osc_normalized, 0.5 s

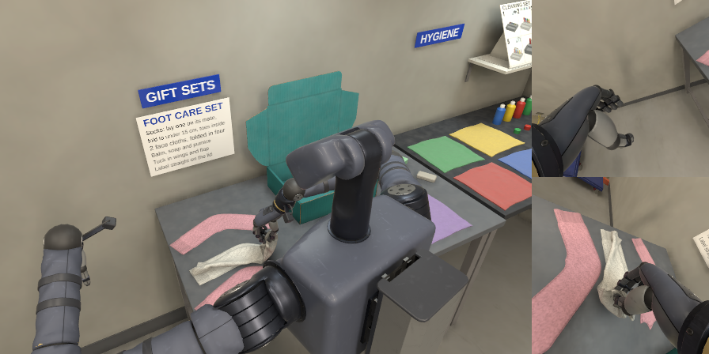R 464 -109 892, -6 -6 -100, 66 75 -8, 2, tips 17 43 122, 21 60 125, 4 59 124, -12 54 122, -28 57 109. L 529 437 1069, 0 0 -100, -99 -11 0, 60, tips 15 -10 124, 21 -84 126, 4 -85 125, -13 -85 122, -28 -87 109. Base. Camera -282 430 1809, 66 -48 -58, -61 -79 -3

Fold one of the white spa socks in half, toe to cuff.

[0.147, 0.164, 0.094, -0.073, 0.050, 0.156, 1.00, 0.000, 0.000, 0.000, 0.000, 0.000, 0.000, 0.000, 0.000, 0.000, 0.000, 0.000, 0.000, 0.000, 0.000, 0.000, 0.000, 0.000, 0.000, 0.000, 0.000, 0.000, -0.25, 0.000, 0.000, 0.000, 0.000, 0.000, 0.000, 0.000, 0.000, 0.000, 0.000, 0.000, 0.000, 0.000, 0.000, 0.000, 0.000, 0.000, 0.000]
